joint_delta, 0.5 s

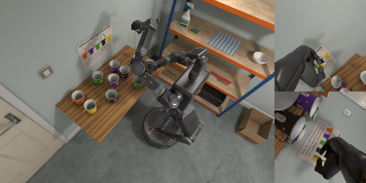R joints 58 23 -73 112 -13 -68 -11, 562 -16 1023, 91 -36 -19, 37 93 0, 4, tips 18 33 107, 18 61 108, 6 44 74, -10 40 66, -22 39 60. L joints 113 6 -61 69 55 -91 47, 569 -35 1332, 30 -6 -95, -94 16 -31, 0, tips 18 -36 107, 19 -54 108, 7 -45 63, -10 -43 56, -22 -42 51. Torso joints 302. Base. Camera -73 806 2143, 29 -43 -85, -77 -64 7

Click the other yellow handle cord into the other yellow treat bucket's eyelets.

R501502502493502509500500t500500500i500500500m500500500r499500500l501500500 L500500500500500500500501t500490496i503513490m500500501r500500500l501501501 B500500500
